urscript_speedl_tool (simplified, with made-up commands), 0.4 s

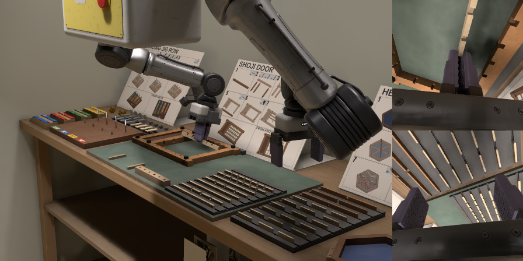R 230 428 1295, 0 100 0, -93 0 -36, 94. L 11 531 1822, -22 97 -13, 77 25 58, 5. Base. Camera 581, 0 27 96, 100 1 0

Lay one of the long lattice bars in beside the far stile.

right: speedl(in_tool([0.000, 0.000, 0.000, 0.00, 0.00, 0.00]), a=5)
right: rq_move(0)
left: speedl(in_tool([-0.005, 0.006, 0.000, 0.01, -0.03, -0.04]), a=5)
left: rq_move(255)
set_base([0.000, 0.000, 0.000])
